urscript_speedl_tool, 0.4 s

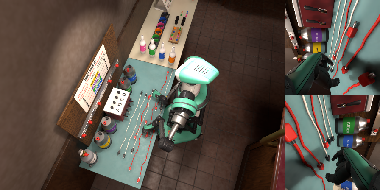R 81 1801 911, 20 71 68, -96 0 29, 29, tips 15 16 124, 15 77 125, 6 43 74, -10 40 66, -22 39 59. L -37 1800 478, -20 70 -68, 96 0 -27, 29, tips 15 -16 124, 16 -77 125, 6 -43 74, -10 -40 66, -21 -39 60. Base. Camera 1857, -4 89 45, 100 4 0

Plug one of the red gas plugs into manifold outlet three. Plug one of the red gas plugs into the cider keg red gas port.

speedl(in_tool([0.000, 0.000, 0.000, 0.00, 0.00, 0.00]), a=5) # right
rq_move(178) # right
set_thumb([0.000, 0.000, 0.000]) # right
set_index([0.000, 0.000, 0.000]) # right
set_middle([0.000, 0.000, 0.000]) # right
set_ring([0.000, 0.000, 0.000]) # right
set_little([0.000, 0.000, 0.000]) # right
speedl(in_tool([0.000, 0.000, 0.000, 0.00, 0.00, 0.00]), a=5) # left
rq_move(177) # left
set_thumb([0.000, 0.000, 0.000]) # left
set_index([0.000, 0.000, 0.000]) # left
set_middle([0.000, 0.000, 0.000]) # left
set_ring([0.000, 0.000, 0.000]) # left
set_little([0.000, 0.000, 0.000]) # left
set_base([0.005, -0.003, -0.024])
